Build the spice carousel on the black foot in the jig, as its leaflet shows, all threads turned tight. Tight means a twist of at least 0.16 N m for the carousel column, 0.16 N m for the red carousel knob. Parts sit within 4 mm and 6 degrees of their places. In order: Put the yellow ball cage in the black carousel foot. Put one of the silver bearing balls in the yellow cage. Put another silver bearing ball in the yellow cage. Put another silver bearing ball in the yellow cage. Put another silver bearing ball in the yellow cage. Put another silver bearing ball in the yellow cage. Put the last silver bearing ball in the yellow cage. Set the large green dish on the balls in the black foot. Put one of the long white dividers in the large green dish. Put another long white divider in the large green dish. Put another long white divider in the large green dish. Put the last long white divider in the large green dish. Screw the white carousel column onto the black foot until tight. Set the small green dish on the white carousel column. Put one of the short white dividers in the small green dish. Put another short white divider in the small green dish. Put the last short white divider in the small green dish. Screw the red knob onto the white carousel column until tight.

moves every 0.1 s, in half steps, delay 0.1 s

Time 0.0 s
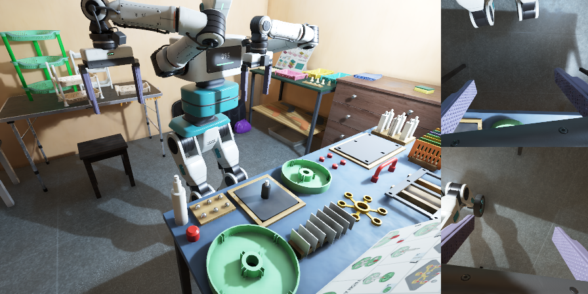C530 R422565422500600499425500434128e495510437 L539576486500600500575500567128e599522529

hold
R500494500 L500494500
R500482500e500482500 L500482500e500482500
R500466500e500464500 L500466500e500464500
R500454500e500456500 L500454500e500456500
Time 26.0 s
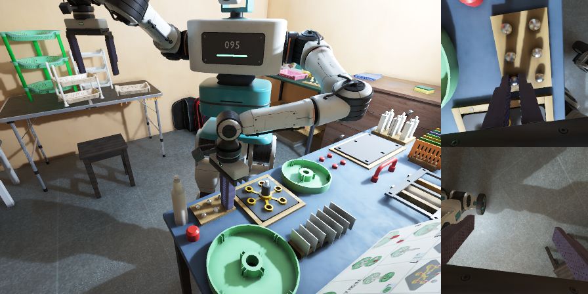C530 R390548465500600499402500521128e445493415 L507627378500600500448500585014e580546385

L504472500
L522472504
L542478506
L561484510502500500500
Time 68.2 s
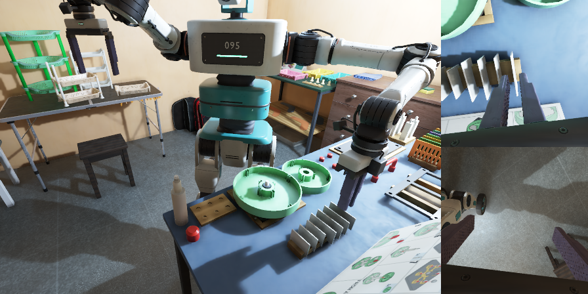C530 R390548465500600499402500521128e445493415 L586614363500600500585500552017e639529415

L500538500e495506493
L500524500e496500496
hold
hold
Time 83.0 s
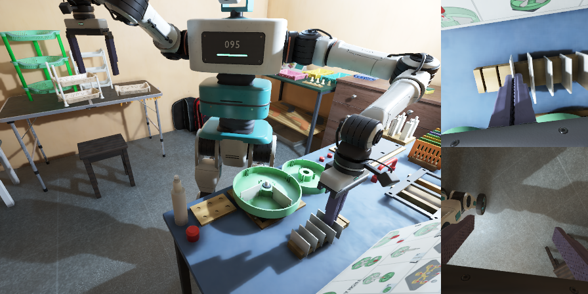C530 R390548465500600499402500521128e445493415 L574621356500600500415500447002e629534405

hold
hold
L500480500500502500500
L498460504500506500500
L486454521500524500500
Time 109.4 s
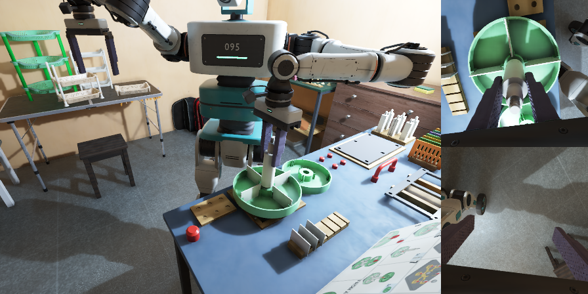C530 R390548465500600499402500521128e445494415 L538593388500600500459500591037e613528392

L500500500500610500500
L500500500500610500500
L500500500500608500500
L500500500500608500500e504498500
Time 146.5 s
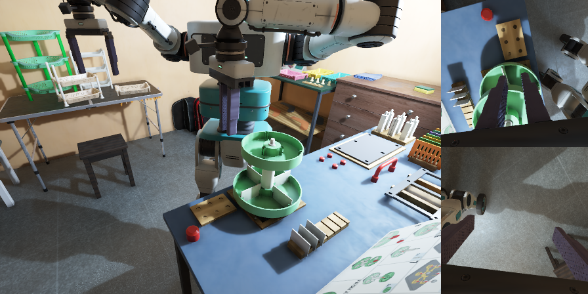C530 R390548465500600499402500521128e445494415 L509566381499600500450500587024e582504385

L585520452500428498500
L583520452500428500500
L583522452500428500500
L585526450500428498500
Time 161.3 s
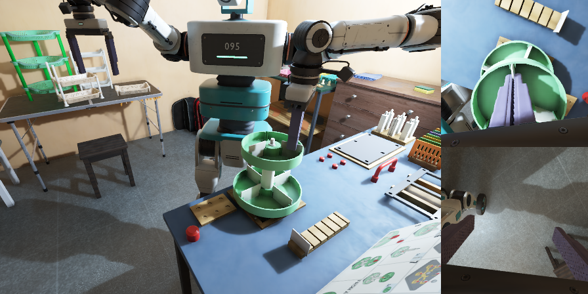C530 R390548465500600499402500521128e445494415 L550578382500600500452500412006e622509400

hold
hold
L500480498
L501462492500502500500
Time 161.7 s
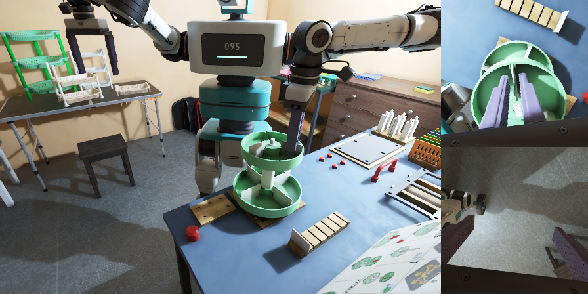C530 R390548465500600499402500521128e445494415 L550578382500600500452500412017e622509400

L501466470500512500500
L501484446500522500500
L502510422502528500500
L503538410500532500500
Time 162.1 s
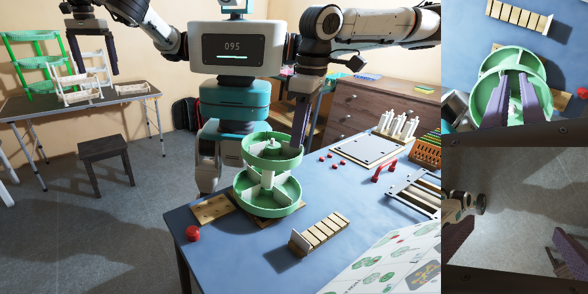C530 R390548465500600499402500521128e445494415 L550572373500600500442500418017e621507400

L502566418498530500500e476524478
L503584430498526500500
L504594438498524500500
L502598442498522500500
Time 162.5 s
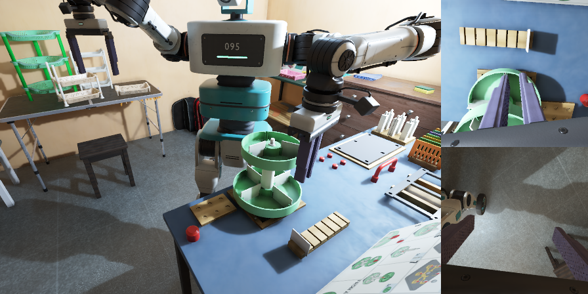C530 R390548465500600499402500521128e445494415 L550587356500600501426501433017e615513394

L501596446498520500500
L501590450498518502500
L502572460498514502500
L501550472498510500500
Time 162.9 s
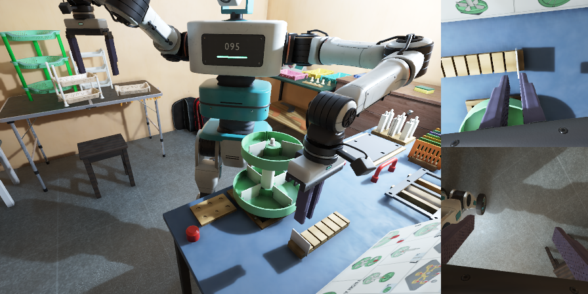C530 R390548465500600499402500521128e445494415 L551607345500600502417501445017e609523390

L502526484496506500500
hold
L500500500
hold
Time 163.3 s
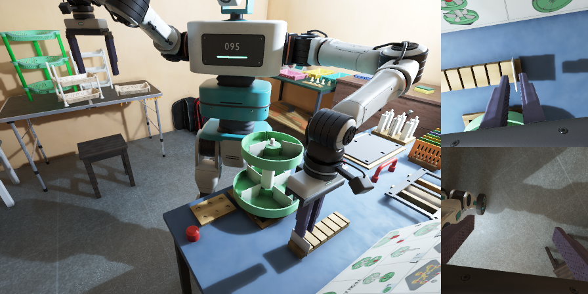C530 R390548465500600499402500521128e445494415 L551612342500600500415500448017e607526388

L500502500
L500516502
L500534502
L500542502
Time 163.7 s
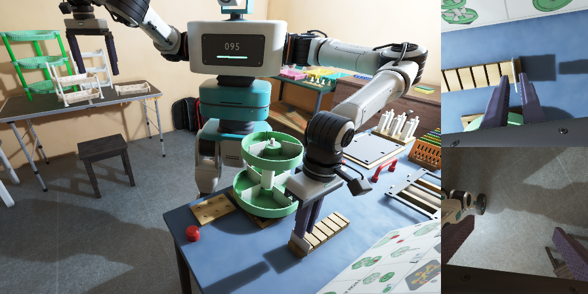C530 R390548465500600499402500521128e445494415 L551614342500600500415500448017e607527389

L500538502
L500522500
hold
hold
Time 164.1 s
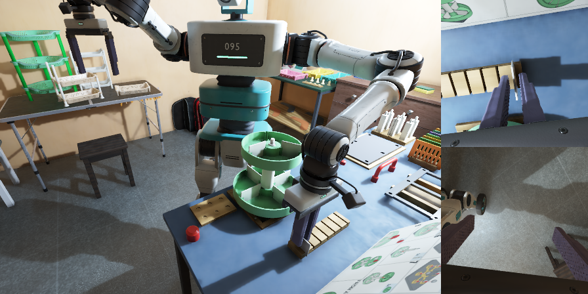C530 R390548465500600499402500521128e445494415 L551621342500600500415500448017e606530388

L500500500500500500483
hold
hold
hold
hold
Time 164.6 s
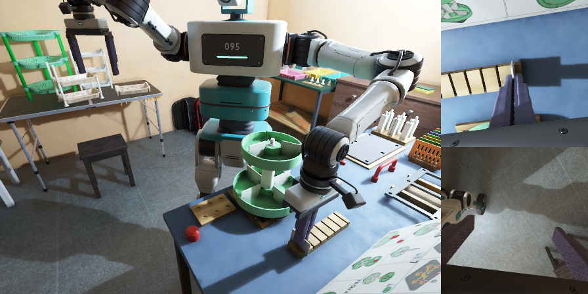C530 R390548465500600499402500521128e445494415 L551621342500600500415500448002e606530388

hold
L500482500
L500460502e508476503
Re502498500 L499436510500502500500e514462505
L496418518502504500500
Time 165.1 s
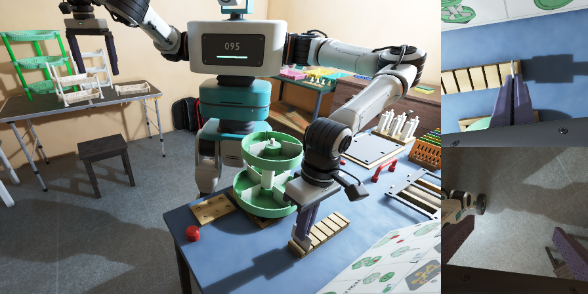C530 R390548465500600499402500521128e445493415 L551615342500600500415500448002e606528388

L494408525502508500500
L493404531502508500500
L493404533500508500500
L493406535502508500500
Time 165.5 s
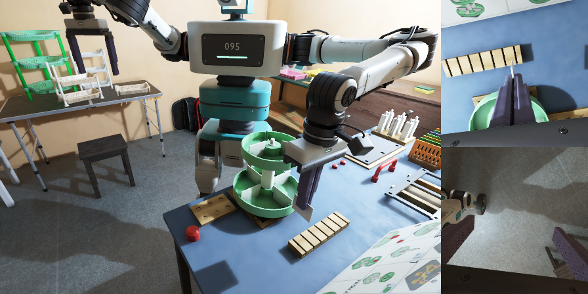C530 R390548465500600499402500521128e445493415 L549594348500600499412500453002e611519391

L491406535502510500500
L491406535502510498500
L490412545502512498500e503458512
L486424561502514500500e507460515
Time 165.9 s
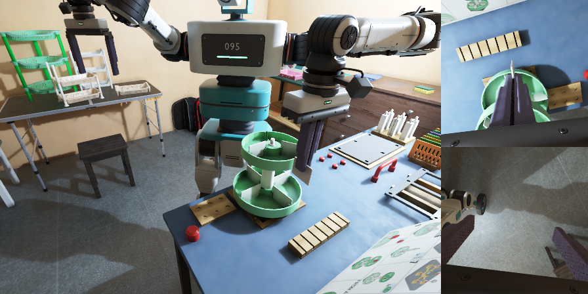C530 R390548465500600499402500521128e445493415 L547573356500600500409500459002e613511393

L484446577500518500500
L481466589500524500500
L477480596502526500500
L476488598504524500500
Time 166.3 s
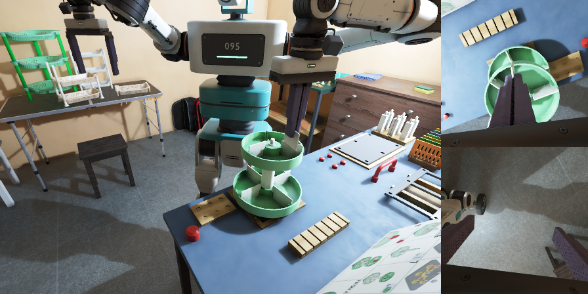C530 R390548465500600499402500521128e445493415 L544562374500600499403499474002e615504397

L476496598502524500500
L477502596502524500500
L480512580502522500500e486488497
L484524561502516500500e488494495
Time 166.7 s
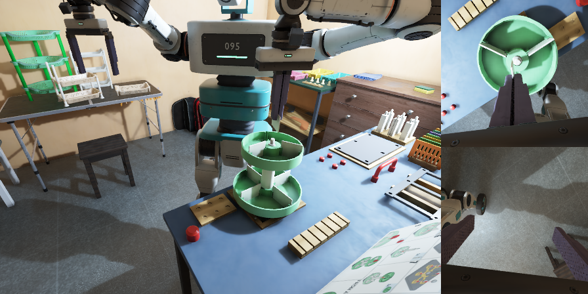C530 R390548465500600499402500521128e445493415 L539562395500600499400500492002e614501397

L491534533504508500500e493508493
L497538512
L500524504
hold
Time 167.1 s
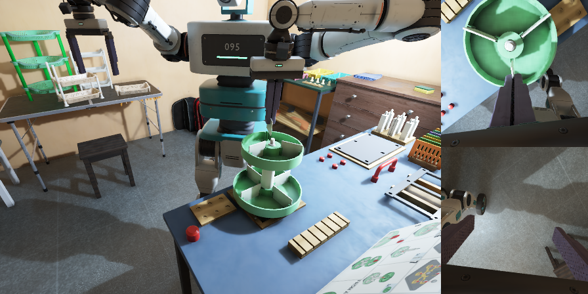C530 R390548465500600500402500521128e445493415 L538569402500600501400500498002e612502396

L498500500
hold
hold
hold
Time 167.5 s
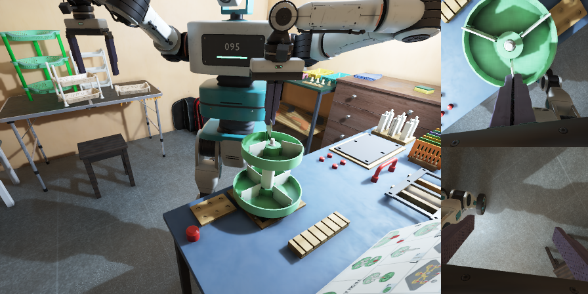C530 R390548465500600499402500521128e445493415 L537569401500600500400500498002e612502396

L500512500
L500526498498502500500
L502532500
L502532500
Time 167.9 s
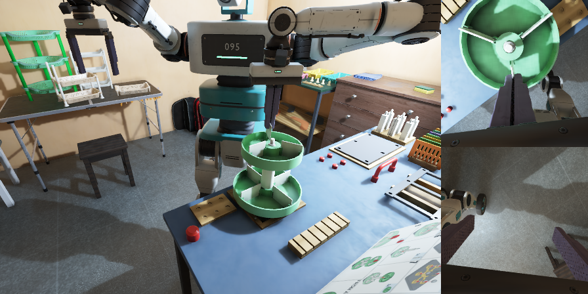C530 R390548465500600499402500521128e445493415 L537573401500600500400500498002e612504395

L500526500
L500522500
L500512500
hold
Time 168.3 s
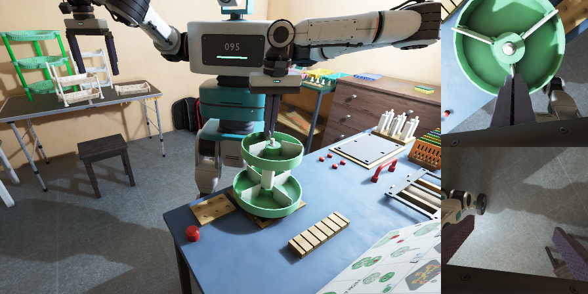C530 R390548465500600499402500521128e445493415 L537578401500600500400500499002e612507394

hold
L500500500500500500515
hold
hold
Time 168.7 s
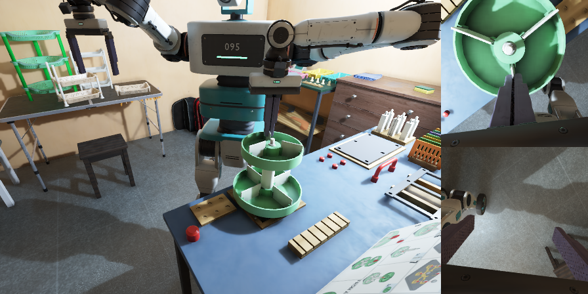C530 R390548465500600499402500521128e445493415 L537578401500600500400500499002e612507394

hold
hold
hold
L498480500
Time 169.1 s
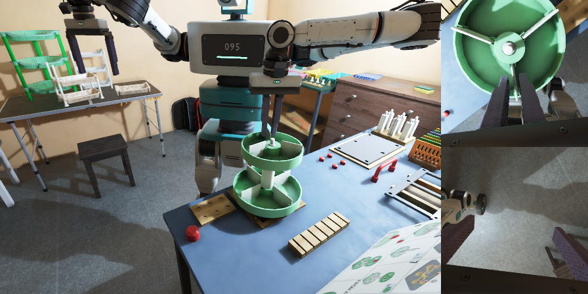C530 R390548465500600499402500521128e445493415 L537578401500600500400500499017e612507394

L494460495500500500540
L482458482500500500540
L463466466500500500520
L441480446
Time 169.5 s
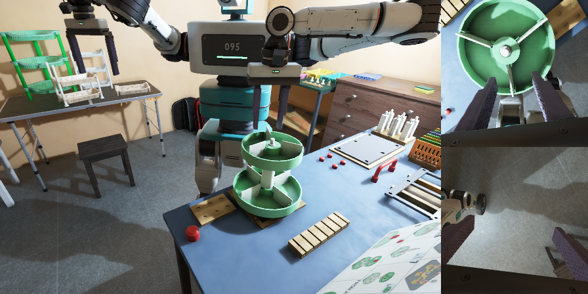C530 R390548465500600499402500521128e445493415 L535571399500600499400500498058e610504394

L426494433e428490473
L421502428
L419506428500498502500
L423520428
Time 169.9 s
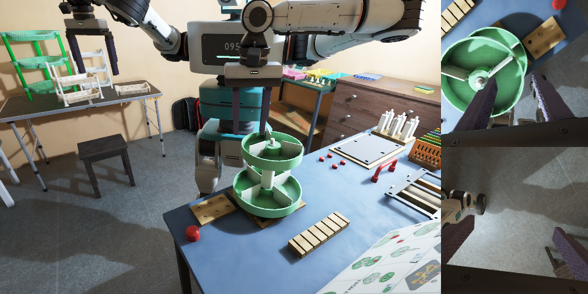C530 R390548465499600499402500521128e446493415 L518569384501600500400501498058e595502389

L426538431
L434558439
L441574446
L449586451
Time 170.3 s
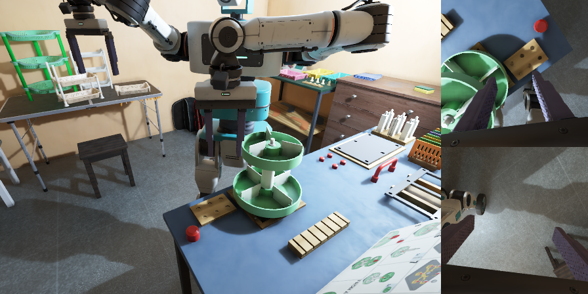C530 R390548465499600499402500521128e446493415 L503579370500600501400500498058e578507384

L452590455
L454592457
L454592457
L456590458
